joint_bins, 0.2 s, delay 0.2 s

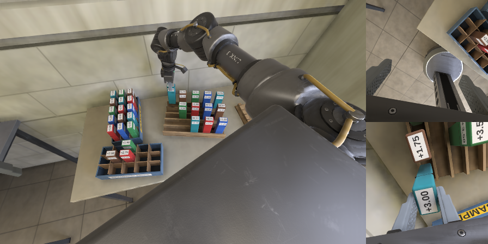R joints 89 17 -129 43 -60 26 -110, 670 -340 1024, 0 -1 -100, -79 61 -1, 31. L joints 127 48 -122 126 -73 18 164, 431 330 1237, 0 0 -100, 0 -100 0, 110. Torso joints 936. Base. Head -35 57. Camera 108 -40 1618, 44 -31 -84, -57 -82 0

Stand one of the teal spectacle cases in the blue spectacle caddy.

146 131 129 137 114 133 127 59 128 128 128 128 128 128 128 255 128 128 128 128 128 128
